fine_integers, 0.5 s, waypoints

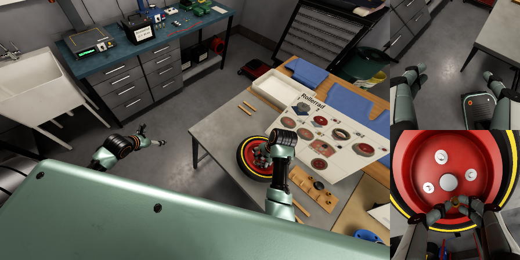R 426 -238 98, 0 0 -100, -77 -63 0, 12, tips 0 -15 145, 12 14 146, -12 14 147. L 403 301 151, 60 -11 -79, -18 -98 0, 107, tips 0 63 145, 12 -61 147, -12 -62 147. Base. Camera 119 17 797, 50 12 -86, 23 -97 0
42645,-23836,9827,28361,-13440,2,1172,0,-1468,14516,1151,1390,14613,-1152,1438,14700,40264,30056,15057,29050,-2561,9971,10708,0,6278,14548,1151,-6126,14690,-1152,-6156,14665,0,0,0

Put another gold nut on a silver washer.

42618,-34091,12952,31278,-3055,1,2174,0,-1935,14522,1152,1848,14615,-1152,1880,14714,40244,29985,15081,29051,-2561,9974,10692,0,6286,14543,1152,-6128,14670,-1151,-6151,14623,-4,1,1
